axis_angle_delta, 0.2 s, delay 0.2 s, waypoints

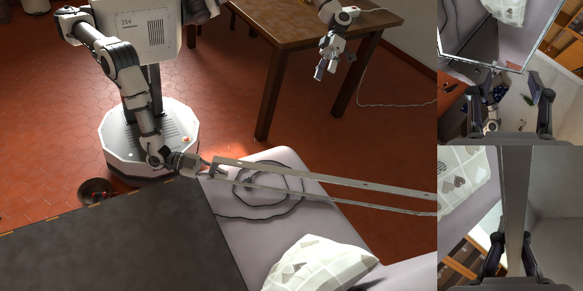R 764 56 708, 64 76 -2, -66 57 49, 3. L 626 492 895, 63 -65 -42, 58 5 81, 57. Camera 1263 -254 1465, -59 33 -73, 43 90 7

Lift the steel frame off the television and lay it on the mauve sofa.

right position: 0.1 -0.4 -1.1; rotation: -0.27 -0.63 0.73 0.9; gripper: 0.0
left position: 0.1 0.0 0.0; rotation: -0.48 -0.83 -0.28 0.3
